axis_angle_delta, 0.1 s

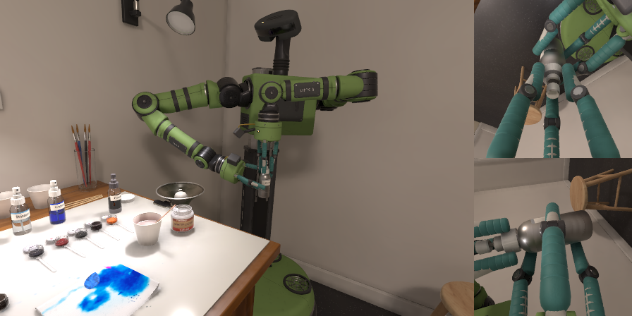R 316 -134 88, 59 77 -25, 26 -47 -84, 50. L 322 -138 143, 1 1 -100, -89 -47 -1, 24. Camera 1050 -419 353, -94 24 -23, 24 97 5

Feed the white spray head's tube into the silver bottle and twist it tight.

right position: -0.1 0.1 0.0; rotation: -0.10 0.03 0.99 1.1; gripper: 1.2
left position: 0.0 0.1 0.0; rotation: 0.16 0.00 -0.99 1.2; gripper: 0.0
